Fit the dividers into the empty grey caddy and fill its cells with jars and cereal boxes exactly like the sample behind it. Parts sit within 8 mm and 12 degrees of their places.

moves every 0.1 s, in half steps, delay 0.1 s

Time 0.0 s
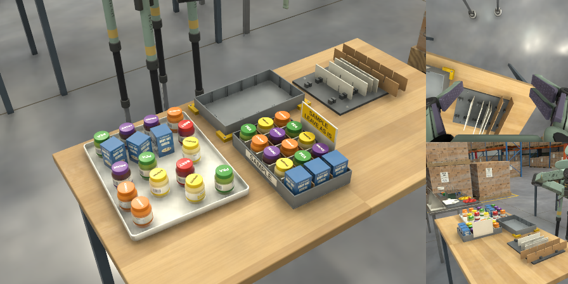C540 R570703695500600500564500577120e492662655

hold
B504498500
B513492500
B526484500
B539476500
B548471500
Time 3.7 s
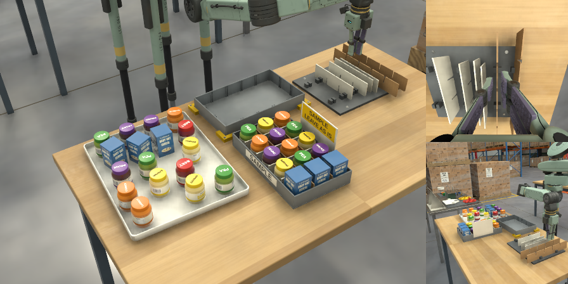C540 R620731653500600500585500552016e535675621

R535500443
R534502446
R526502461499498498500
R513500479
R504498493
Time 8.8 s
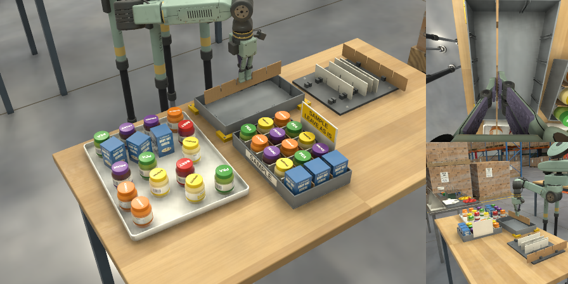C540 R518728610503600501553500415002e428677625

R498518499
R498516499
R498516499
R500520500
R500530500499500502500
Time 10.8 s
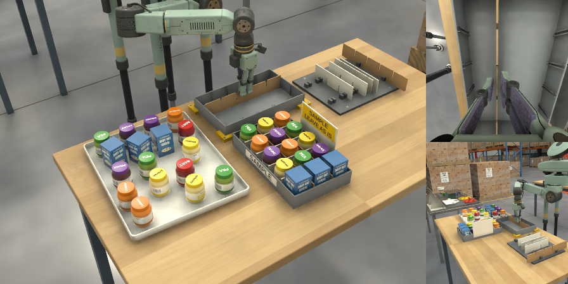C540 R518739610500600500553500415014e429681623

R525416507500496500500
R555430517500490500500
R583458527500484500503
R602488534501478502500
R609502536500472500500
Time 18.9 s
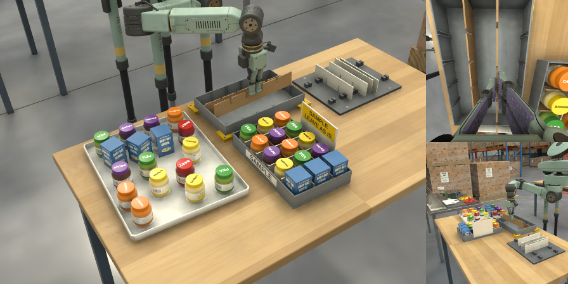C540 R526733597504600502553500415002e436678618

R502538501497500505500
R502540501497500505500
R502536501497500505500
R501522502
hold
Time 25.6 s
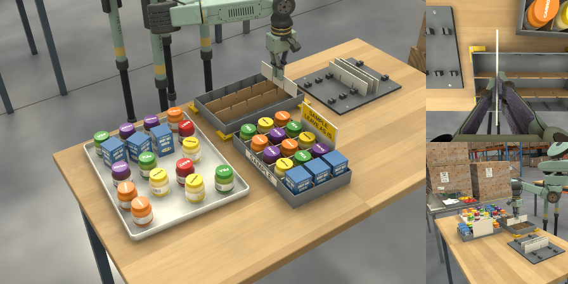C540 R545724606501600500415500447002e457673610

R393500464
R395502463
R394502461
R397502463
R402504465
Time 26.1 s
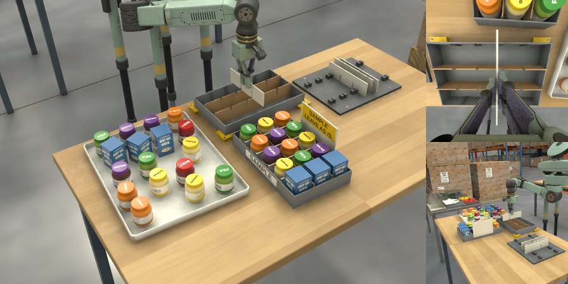C540 R517725596500600500415500447002e434676621

R423510473
R446514481
R476512491
hold
R500500500
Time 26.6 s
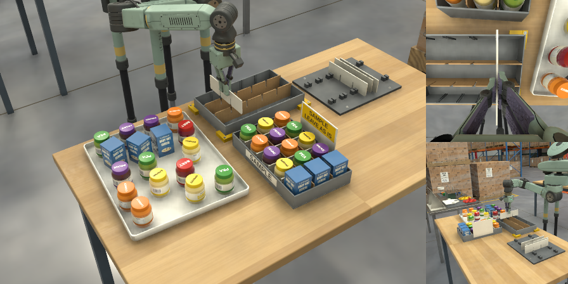C540 R503727591500600500415500447002e422680629

hold
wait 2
R500510500
R500520500
R500528500
R500530500
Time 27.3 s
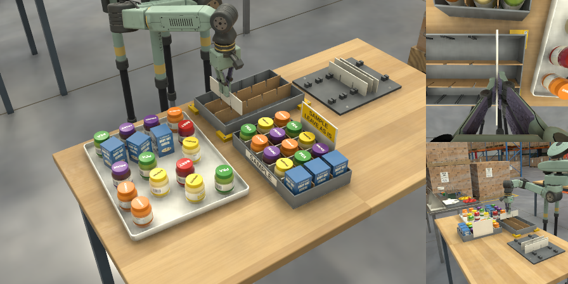C540 R503729591500600500415500447002e422681629

R500532500
R500532500
R500532500
R500530500
R500530500
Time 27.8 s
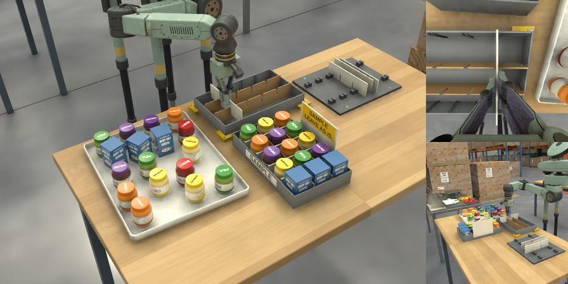C540 R503737591500600500415500447002e421684629

R500526500
R500516500
hold
hold
R500500500
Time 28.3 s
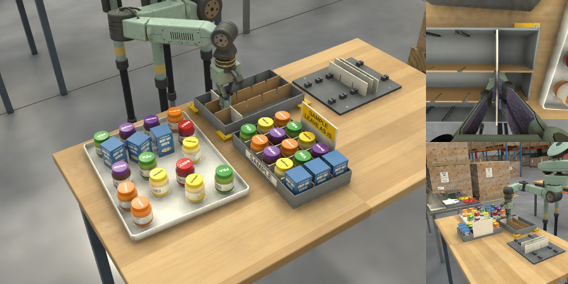C540 R503741591500600500415500447002e421687628

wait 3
R500500500500500500510
R500500500500500500508
hold
hold
R500492500
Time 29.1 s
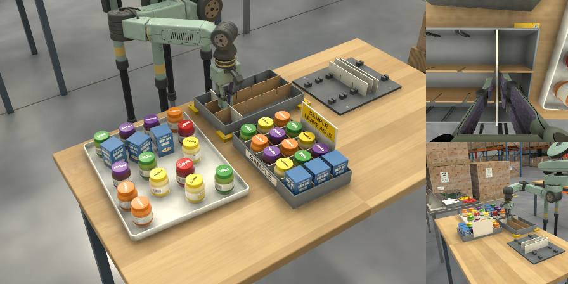C540 R503741591500600500415500447014e421687629

R501474502
R503450503
R514424506
R535418512
R563438522
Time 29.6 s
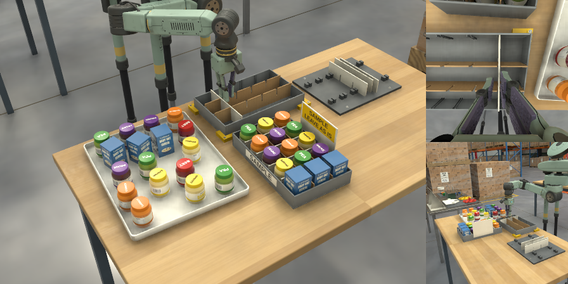C540 R505730592500600500415500447014e422682629

R589470531500500500503
R603496536
R612506537
R612510537
R610510539
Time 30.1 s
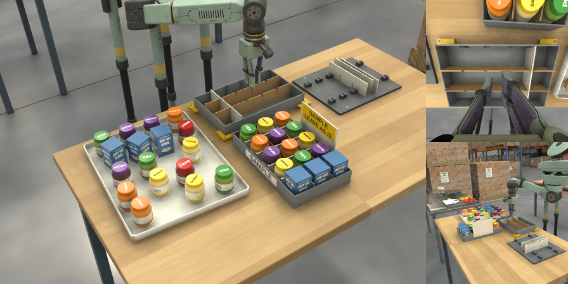C540 R529725600500600500415499447017e438674619

R608510538
R612508539
R612508537
R610510539
R608510538
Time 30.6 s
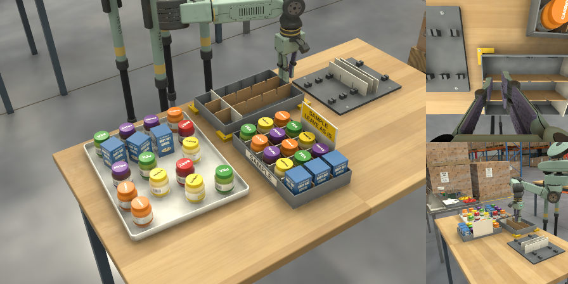C540 R557727610499600500415499447017e464670609

R612510539e611506487
R610510538
R610510538
R608508538
R608508538
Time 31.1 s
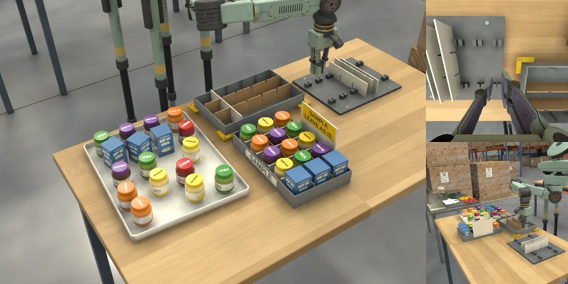C540 R585730620499600500415499447017e493670607

R608510538499498498500
R600508534
R579506526
R553504515
R523504506
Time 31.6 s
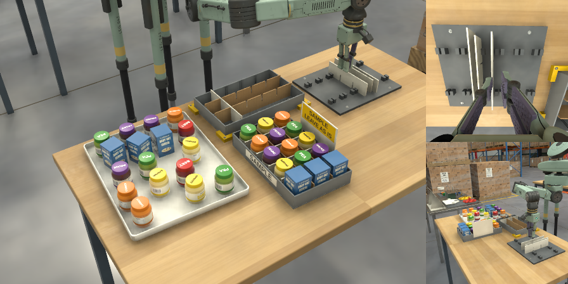C540 R609732629499600500415499447017e519673613

hold
R499500498
hold
R500506500
R499520498
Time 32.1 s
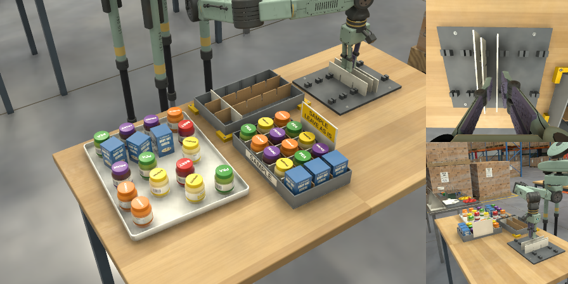C540 R611732629500600500415500447017e522673614

R499536498
R499542498
R500536500
R500520500
R500506500
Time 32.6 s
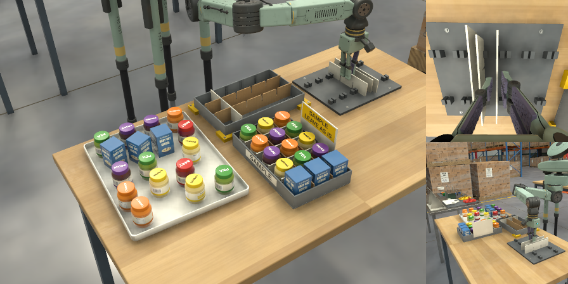C540 R611740629500600500415500447017e522677613

hold
R500500500500502500483
hold
R500500500500500500500
hold
hold
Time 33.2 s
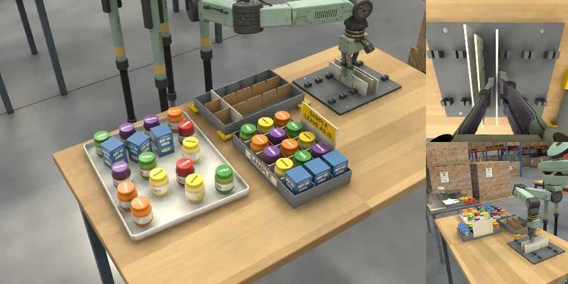C540 R611740629500600500415500447003e522677613

hold
hold
hold
R500492500
R500474500
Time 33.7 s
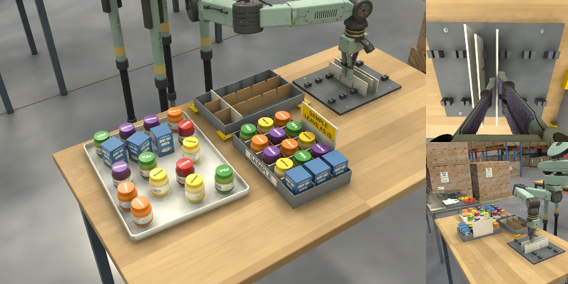C540 R611740629500600500415500447002e522677613

R496450499
R484424495
R463420488
R433440481
R410468471
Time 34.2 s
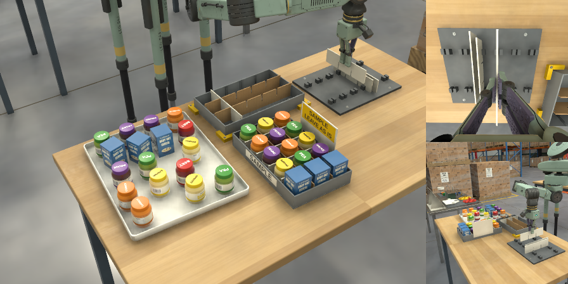C540 R606725627501600499415500447002e518670613

R396490467
R391500466e392502476
R391504466
R391504466
R391504466
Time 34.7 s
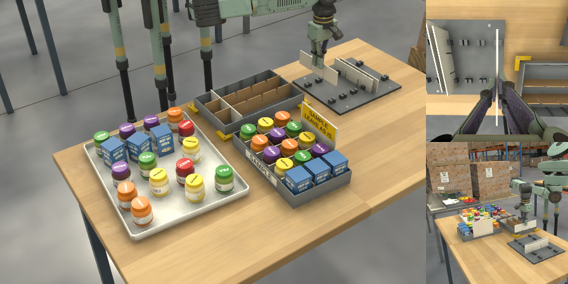C540 R579723619501600499415500447002e492668608

R389504467
R389504467
R391502466
R389504465
R389504465
